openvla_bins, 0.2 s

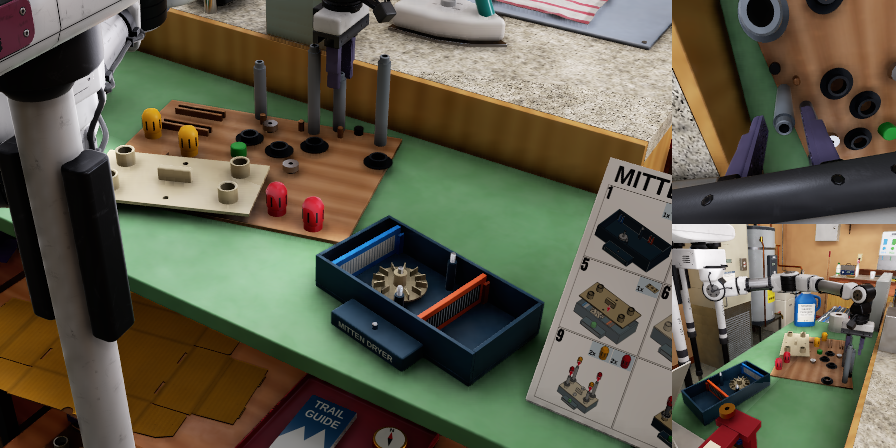R 7 -244 1535, -3 83 56, -45 49 -75, 35. Base. Camera 768, 2 -83 -56

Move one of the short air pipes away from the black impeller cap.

128 133 131 128 128 128 82 128 128 128
